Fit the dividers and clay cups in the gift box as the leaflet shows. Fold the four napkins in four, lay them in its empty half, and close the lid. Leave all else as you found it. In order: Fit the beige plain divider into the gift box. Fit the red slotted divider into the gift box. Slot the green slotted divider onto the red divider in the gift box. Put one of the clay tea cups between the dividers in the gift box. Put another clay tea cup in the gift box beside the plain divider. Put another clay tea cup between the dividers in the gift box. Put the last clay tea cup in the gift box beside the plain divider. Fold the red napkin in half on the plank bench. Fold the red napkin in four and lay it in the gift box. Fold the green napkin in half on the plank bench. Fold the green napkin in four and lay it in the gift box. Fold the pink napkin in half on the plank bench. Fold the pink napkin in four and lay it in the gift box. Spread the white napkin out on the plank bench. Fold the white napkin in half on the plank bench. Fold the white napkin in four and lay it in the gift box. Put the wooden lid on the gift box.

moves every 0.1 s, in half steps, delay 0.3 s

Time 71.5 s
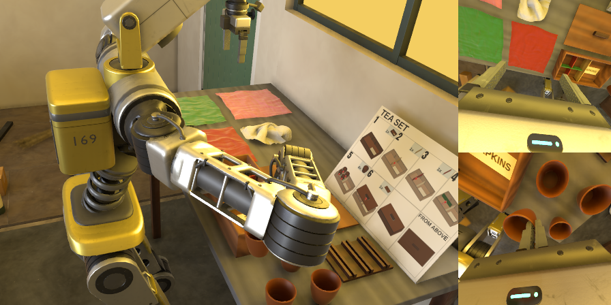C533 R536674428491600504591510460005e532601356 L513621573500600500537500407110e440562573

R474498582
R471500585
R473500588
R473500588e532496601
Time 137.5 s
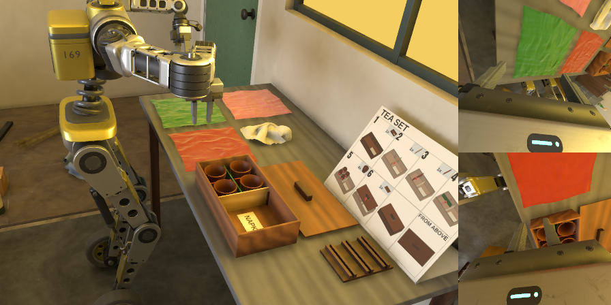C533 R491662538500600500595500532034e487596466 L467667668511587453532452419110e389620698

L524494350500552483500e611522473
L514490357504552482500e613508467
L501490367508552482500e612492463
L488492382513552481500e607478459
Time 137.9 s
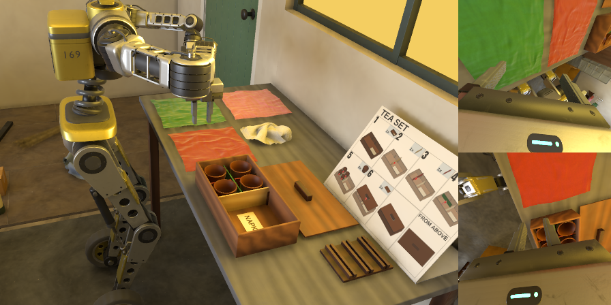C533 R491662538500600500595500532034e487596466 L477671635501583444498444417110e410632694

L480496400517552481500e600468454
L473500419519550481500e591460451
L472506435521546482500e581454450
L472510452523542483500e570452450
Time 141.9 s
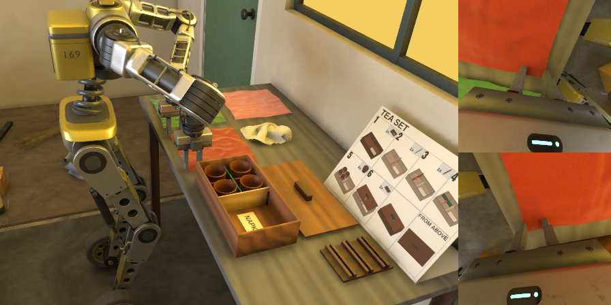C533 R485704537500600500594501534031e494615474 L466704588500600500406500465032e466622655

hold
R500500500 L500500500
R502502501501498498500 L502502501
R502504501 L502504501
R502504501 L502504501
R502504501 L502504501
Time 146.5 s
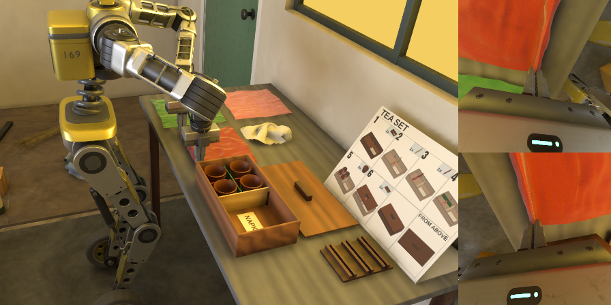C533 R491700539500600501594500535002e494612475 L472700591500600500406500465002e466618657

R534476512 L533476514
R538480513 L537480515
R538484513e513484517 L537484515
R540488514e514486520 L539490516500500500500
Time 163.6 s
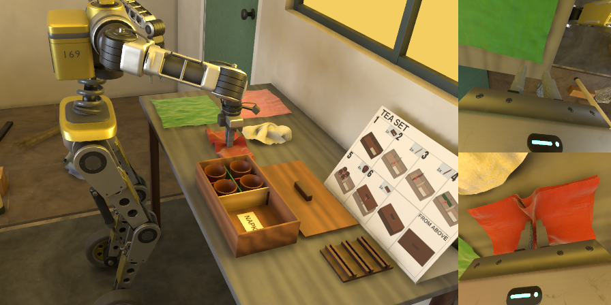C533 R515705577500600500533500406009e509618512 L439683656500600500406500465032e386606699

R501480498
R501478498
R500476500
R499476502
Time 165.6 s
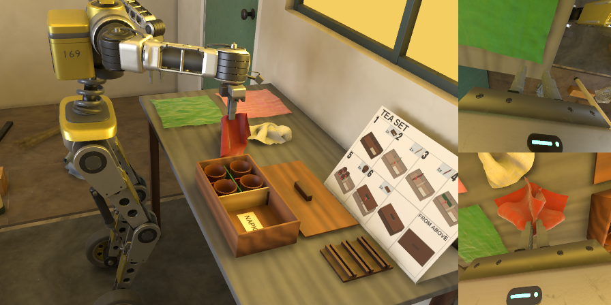C533 R515675576500600500533501406009e510602506 L439683656500600500406500465032e386605699

R500494500
hold
hold
hold
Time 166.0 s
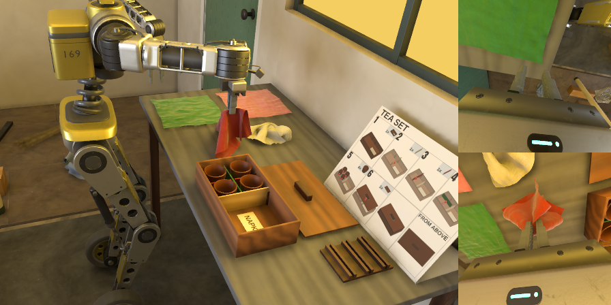C533 R514672576500600500533500406009e509601506 L439683656500600500406500465032e386605699

hold
hold
hold
hold
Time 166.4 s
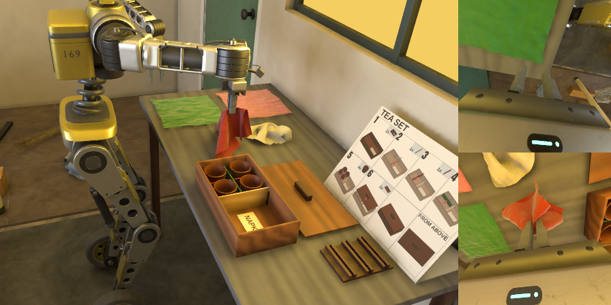C533 R514671576500600500533500406009e509601506 L439683656500600500406500465032e386605699

hold
R498502499
R494504498
R487508495
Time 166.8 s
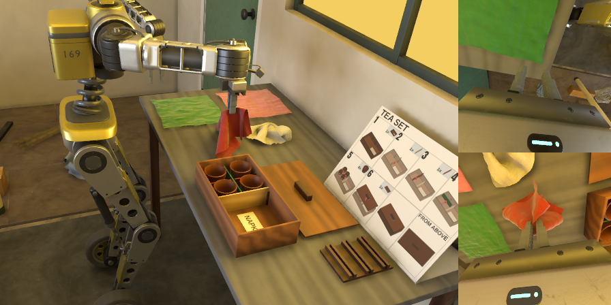C533 R514671576500600500533500406009e509601506 L439683656500600500406500465032e386605699

R483510494
R479512493
R475514492
R474516491
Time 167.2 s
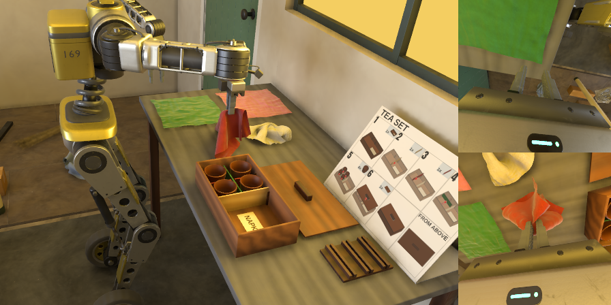C533 R513672576500600500533500406009e509601505 L439683656500600500406500465032e386605699

R475516492
R475514492
R475514492
R475516492
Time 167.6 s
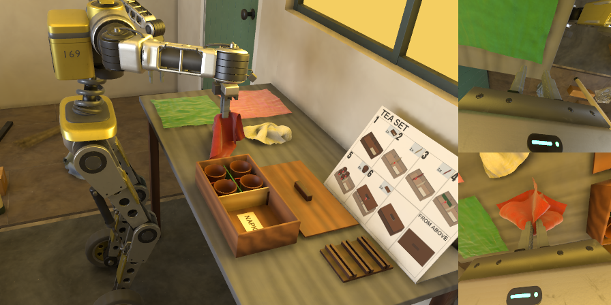C533 R508675574500600500533500406009e509603504 L439683656500600500406500465032e386605699

R477518492
R477518492
R477518492
R477520492
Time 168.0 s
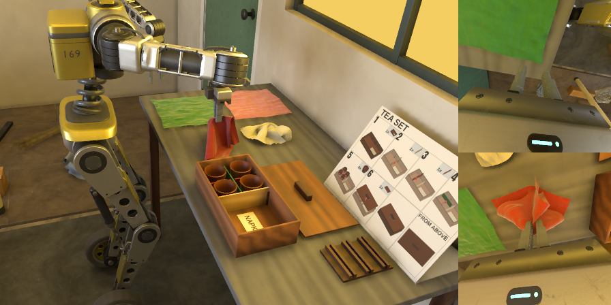C533 R503679572500600500533500406009e509604503 L439683656500600500406500465032e386605699

R480520491e499506502
R480520491e500504500
R479520493
R477520492
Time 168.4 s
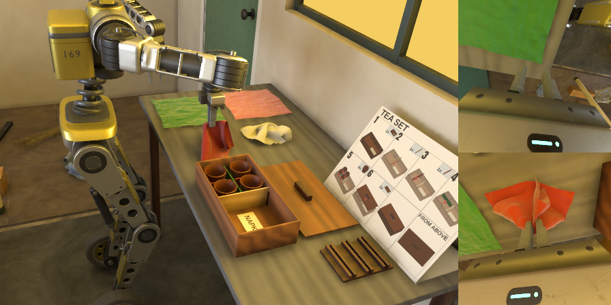C533 R497683570500600500533500406009e509607502 L439683656500600500406500465032e386606699

R479520493
R481520493
R481522493
R483522494
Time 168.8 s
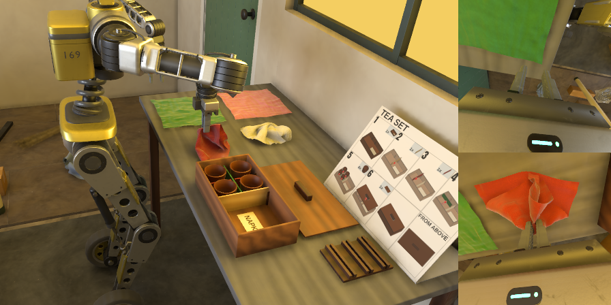C533 R493687569500600500533500406009e509609502 L439683656500600500406500465032e386606699

R485522495
R487522495
R489522496
R489524496
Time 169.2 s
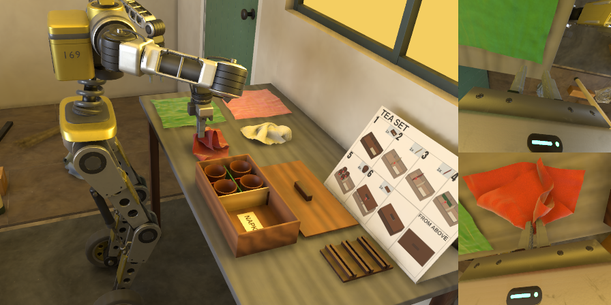C533 R489693567500600500533500406009e508613502 L439683656500600500406500465032e386606699

R489522496
R489520496
R491518497
R494512498
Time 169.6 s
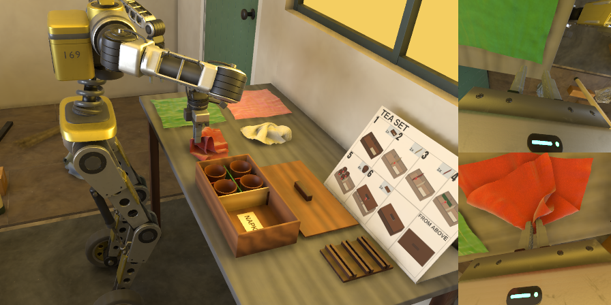C533 R486697566500600500533500406009e508615503 L439683656500600500406500465032e386606699

R498508499
hold
hold
hold
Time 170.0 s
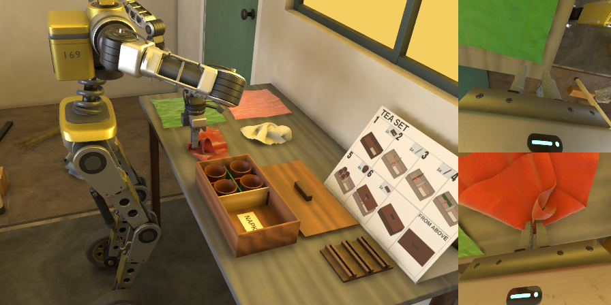C533 R484701566500600500533500406009e508618503 L439683656500600500406500465032e386606699

R500500500501500498532
hold
hold
hold
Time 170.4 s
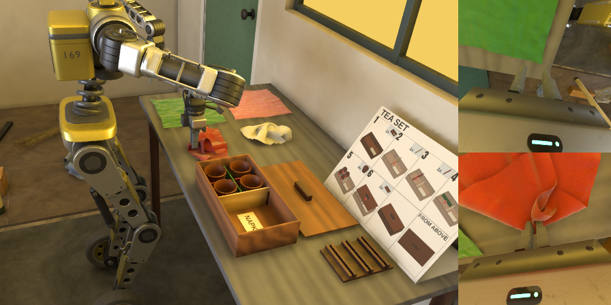C533 R484701566500600500533500406010e507618503 L439683656500600500406500465032e386606699

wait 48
R500494500 L503500499
R500488500 L505500498
R499478502e504482501 L510500495
R497470501 L514500490
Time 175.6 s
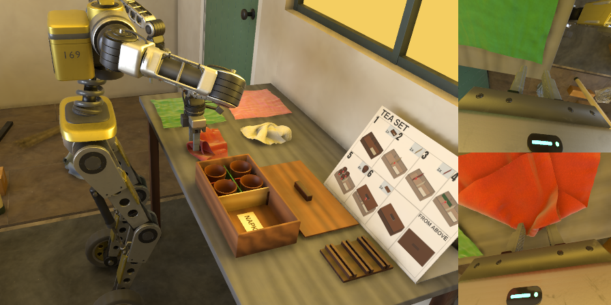C533 R484701566500600501533500406041e507618503 L439683656500600500406500465032e386606699

R498464499 L519500488
R501460498 L520500486
R503460499499498502500 L522500486
R503462499499494502500 L524500485e548492502
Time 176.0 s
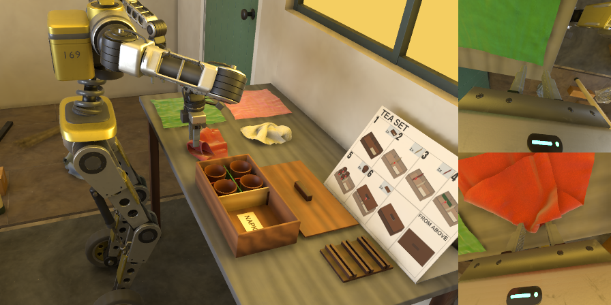C533 R484697566501600501533501406041e508615503 L441683655500600500406500465032e390606700

R505470498498490499500 L527500482
R510480495500484500491 L531500479
R517490493500476500500 L534500476
R520496492500472500500 L537500473
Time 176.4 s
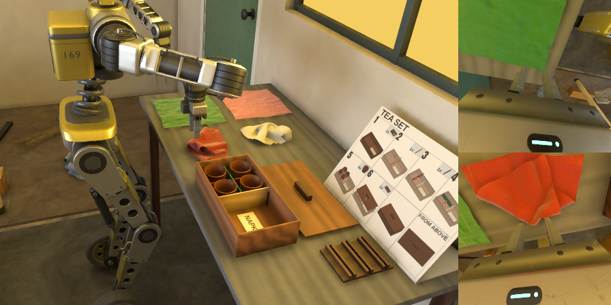C533 R484688566500600501535501406041e508610501 L446683652500600500406500465032e399605700

R520498492500470500500 L537500473
R520498490500470500500 L539500473
R522498491500470500500 L539500473500498500500
R522498491500470500500e496488492 L538500471
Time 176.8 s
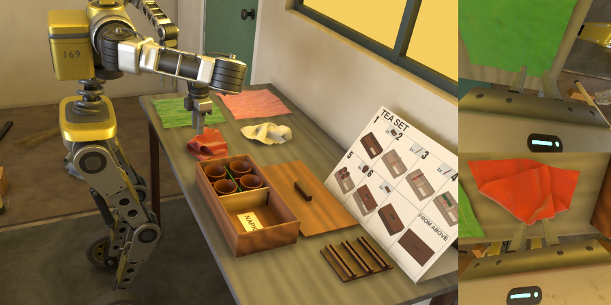C533 R487685564500600500550500413032e508607499 L454683646500600500406500465032e411604700

R520498490500470500500e496488492 L537500473
R520500490500470500500e497490490 L539500473
R522498491500470500500 L539500473
R520498490500468500500 L537500473e548494477
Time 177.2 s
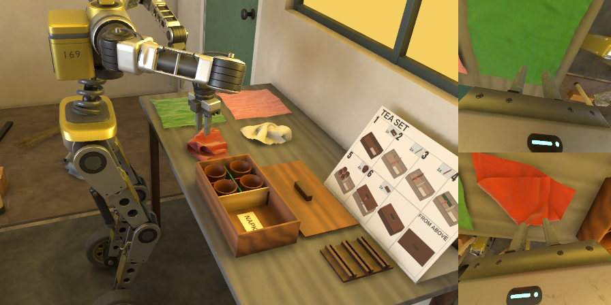C533 R492685562500600500569500427032e507605496 L462683640500600500407500464032e424605697

R520498490500468500500 L537500473
R522498491500470500500 L539500473
R522498493500470500500 L539502473
R520498492500470500500 L539500473
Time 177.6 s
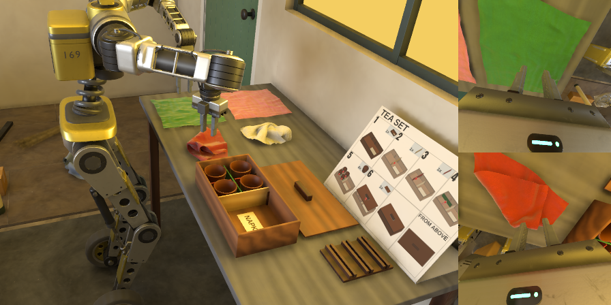C533 R497684560500600500585500448032e506603493 L472683633500600500407500464032e437604691

R520500490500470500500 L537500473
R520500490500470500500 L537500473
R520498490500470500500 L539500473
R522498493500470500500 L539500473500498500500
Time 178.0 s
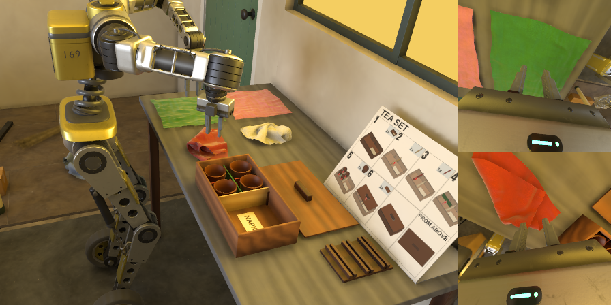C533 R502684558500600500595500469032e505602491 L480683627500600500407500464032e446605685

R522498493500470500500 L539500473
R520498490498470499500 L537500473
R520498490498468499500 L537500473
R520498490500468500500 L539500473
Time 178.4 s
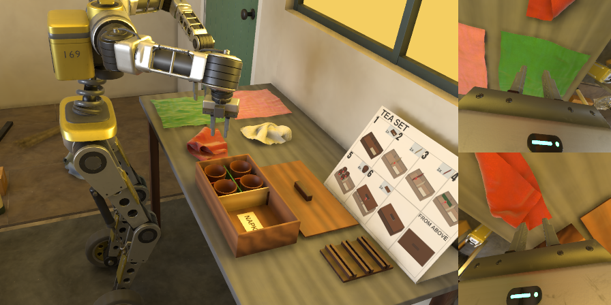C533 R506684556500600500599500489032e504601489 L487683622499600500407499464032e451606680

R522498491500470500500 L539500473
R520498492500470500500e499492497 L537500473e526498467
R518498491500474500500e498492495 L534500476
R515500493500478500500e498496495 L530500481
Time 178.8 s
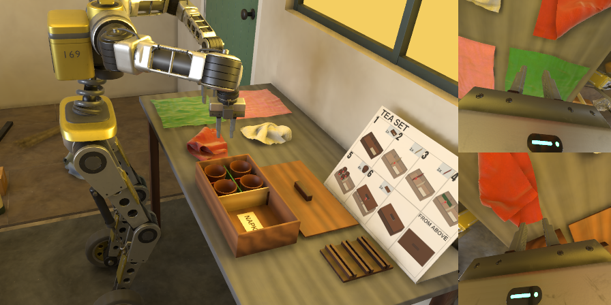C533 R511683554500600500599500512032e503601488 L496683616499600500407499463032e458607673

R512500496500484500500 L520500486
R507498498500490500500 L512500489
R503498499 L508500496
R501500498500498500500
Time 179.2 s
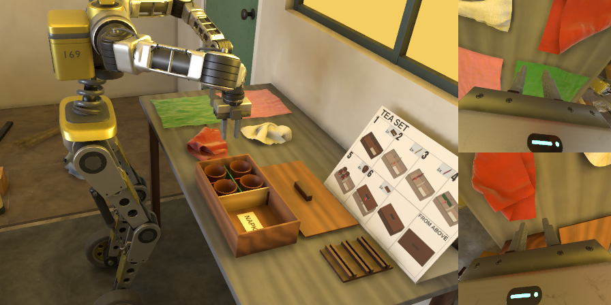C533 R514683552500600500595500532032e503600487 L503683611499600500407499463032e463608667

L500500500
hold
R500502500
R500506500500502500500 L499504497
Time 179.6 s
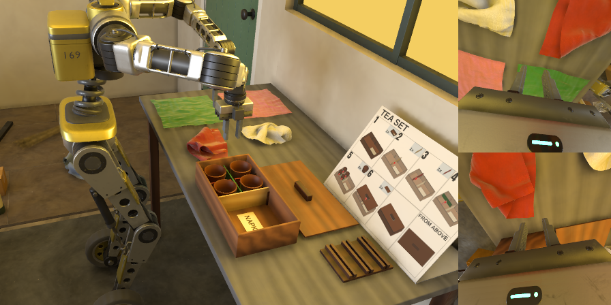C533 R516683552500600500593500537032e503600487 L505683610499600500407500463032e464608665

R498512499500504500500 L498510493
R495520496500508500500 L498520489500498500500
R493528495500512500500 L497528484
R492534493500512500500 L495534479500498500500
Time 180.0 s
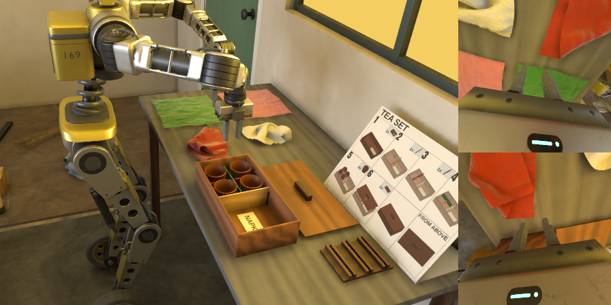C533 R515684552500600500593500536032e503600487 L505684609500600500407500463032e464609664

R490540492500514500500 L493538477500496500500
R493540491500514500500 L493538478
R494536494500512500500 L496536482
R495532496500508500500 L496532488501498498500
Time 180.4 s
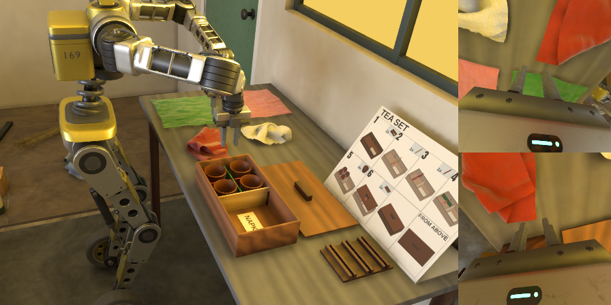C533 R514690551500600500596500528032e503603487 L504690605500600500408500462032e465612662

R497528497500504500500 L496528492
R496524499 L499524496e501510492
R498522499 L501522498e503504491
R500520500 L500520500e499508497
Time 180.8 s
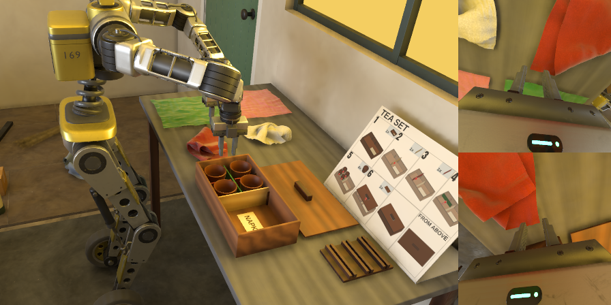C533 R513698549500600500598501520032e503607487 L503698602500600500408500460032e466617658

R502518501 L500518500e499512497
R500514500 L500514500e499508497
R500512500 L500512500
R500510500 L500508500
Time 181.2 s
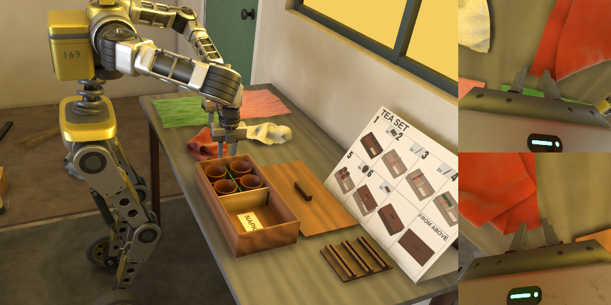C533 R512703549499600500598501520032e504609489 L503703601500600500408500460032e466619657

R500508500 L500506500
R500504500 L500504500
L500504500
R500506500
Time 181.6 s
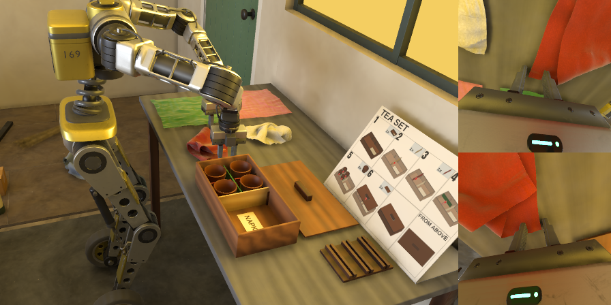C533 R512705549500600500598500520032e504611490 L503705602500600500408500460032e466620656

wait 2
R496506499501500498496 L496504499500500500496
R492506499501500498492 L494504498500500500492
R490506499 L492504497
R494506498500502500496 L494504498500500500495
R494506498 L494504498
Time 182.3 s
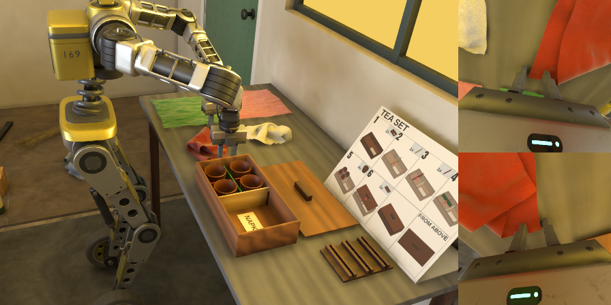C533 R512705549500600500598500520031e504611490 L503705601500600500408500460032e466621656

R494506498500500500496 L494504498500500500496
R493506495 L494504498
R493506495499500502496 L494504498500500500497
R491506495 L494504498
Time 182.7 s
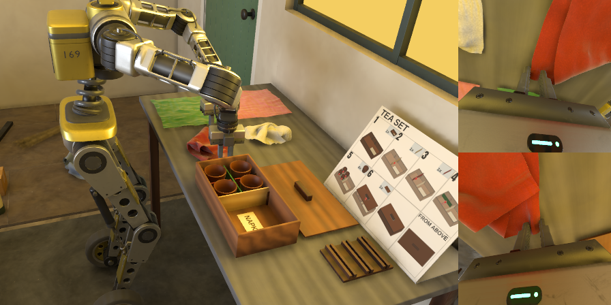C533 R511705549500600500598500519019e504611489 L502705601500600500408500460019e466621656

R492506497500500500497 L496504499499500502497
R492506497 L494504498
R495506496500500500503 L494504498
R494506498
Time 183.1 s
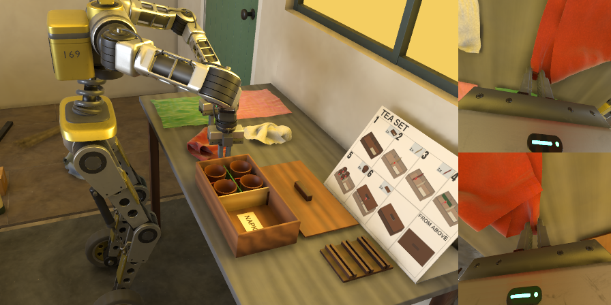C533 R510705549500600500598500520011e503611489 L501705600501600500408501460012e466621657

R496506499
R497506497
R498506499499500502497 L497504501500500500497
hold
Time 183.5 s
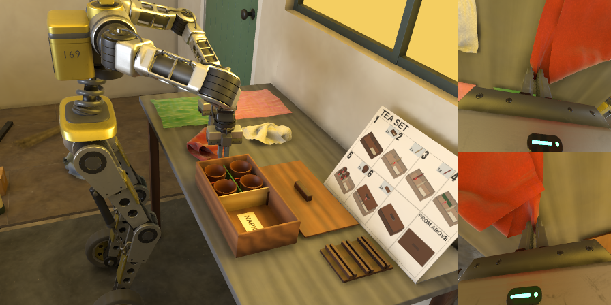C533 R509705549501600500598499520007e503611488 L500705600500600500408500460007e466621657

R499506497500500500505 L499504502500500500505
hold
hold
R498506499499500502495 L498504499502500501495
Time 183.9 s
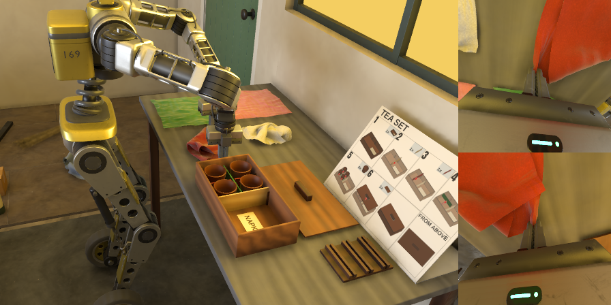C533 R509705549500600500598500520002e503611488 L500705600500600500408500460002e466621657

hold
hold
L499504502
hold
